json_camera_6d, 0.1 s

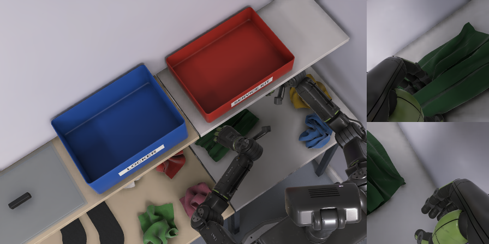R 307 -119 2021, 9 36 93, -90 -36 23, 26, tips 15 26 124, 21 67 125, 4 68 125, -12 69 122, -28 70 109. L 181 70 2022, 2 29 96, 68 70 -22, 49, tips 15 -16 124, 21 -80 125, 4 -79 125, -12 -76 122, -27 -75 109. Base. Camera 1932, -10 -37 -92
{"right": {"position": [0.307, -0.119, 2.021], "rotation": [-0.419, 0.860, -0.291, -0.904, -0.364, 0.227], "gripper": 0.026, "thumb": [0.015, 0.026, 0.124], "index": [0.021, 0.067, 0.125], "middle": [0.004, 0.068, 0.125], "ring": [-0.012, 0.069, 0.122], "little": [-0.028, 0.070, 0.109]}, "left": {"position": [0.181, 0.070, 2.022], "rotation": [0.733, -0.655, 0.183, 0.680, 0.698, -0.223], "gripper": 0.049, "thumb": [0.015, -0.016, 0.124], "index": [0.021, -0.080, 0.125], "middle": [0.004, -0.079, 0.125], "ring": [-0.012, -0.076, 0.122], "little": [-0.027, -0.075, 0.109]}, "base": [0.000, 0.000, 0.000]}

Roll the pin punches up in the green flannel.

{"right": {"position": [0.307, -0.119, 2.021], "rotation": [-0.419, 0.860, -0.291, -0.903, -0.364, 0.227], "gripper": 0.026, "thumb": [0.015, 0.026, 0.124], "index": [0.021, 0.067, 0.125], "middle": [0.004, 0.068, 0.125], "ring": [-0.012, 0.069, 0.122], "little": [-0.028, 0.070, 0.109]}, "left": {"position": [0.182, 0.074, 2.024], "rotation": [0.734, -0.652, 0.191, 0.679, 0.712, -0.179], "gripper": 0.031, "thumb": [0.015, -0.024, 0.123], "index": [0.021, -0.073, 0.125], "middle": [0.004, -0.075, 0.124], "ring": [-0.012, -0.076, 0.121], "little": [-0.027, -0.075, 0.109]}, "base": [0.000, 0.000, 0.000]}
